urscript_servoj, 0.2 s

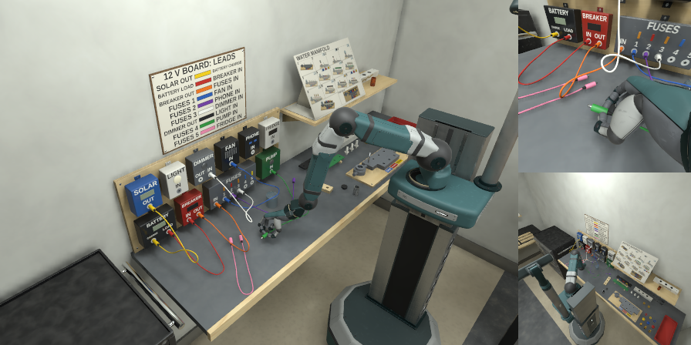R joints 51 64 107 -36 51, 450 -426 863, 56 5 -83, 1 -100 -6, 1, tips 17 34 106, 19 58 107, 6 43 64. Torso joints 777. Base. Camera 1275 307 1951, -60 -56 -57, -68 73 0
servoj([0.8908, 1.1114, 1.8649, -0.6356, 0.8867])
rq_move(251)
set_thumb([0.017, 0.034, 0.106])
set_index([0.019, 0.058, 0.107])
set_middle([0.006, 0.043, 0.064])
set_torso([0.777])
set_base([0.000, 0.000, 0.0000])

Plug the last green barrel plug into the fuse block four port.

servoj([0.8984, 1.0917, 1.8867, -0.6280, 0.9118])
rq_move(255)
set_thumb([0.019, 0.040, 0.103])
set_index([0.020, 0.052, 0.104])
set_middle([0.006, 0.044, 0.063])
set_base([0.000, 0.000, 0.0001])
